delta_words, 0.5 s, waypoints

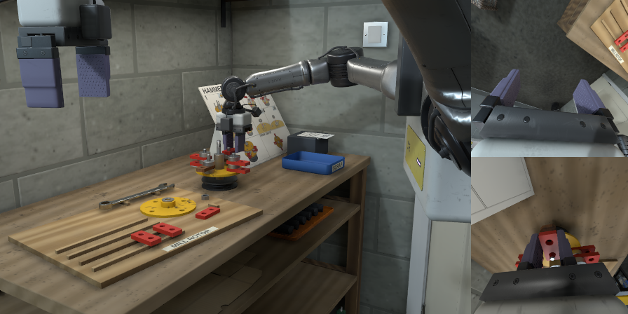R -8 304 1402, 0 100 0, 84 0 -55, 28. L -188 52 553, 0 100 0, 21 0 98, 94. Base. Camera 404, 0 23 97, 100 1 0

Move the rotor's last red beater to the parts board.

R up 51 near 11 ccw 1 close 27 L right 0 tipaway 0 B500499500
